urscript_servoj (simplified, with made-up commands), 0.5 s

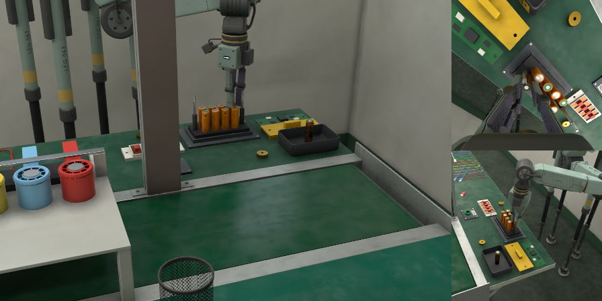R joints -56 99 80 107 77 95 108, 700 4 86, 1 -4 -100, 34 -94 4, 16. Torso joints 547. Camera 1673 -970 633, -64 63 -45, 70 72 1
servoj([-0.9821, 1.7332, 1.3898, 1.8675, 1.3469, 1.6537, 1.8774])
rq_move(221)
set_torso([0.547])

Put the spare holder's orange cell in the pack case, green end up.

servoj([-0.9544, 1.7500, 1.4052, 1.8573, 1.3520, 1.6698, 1.8635])
rq_move(235)
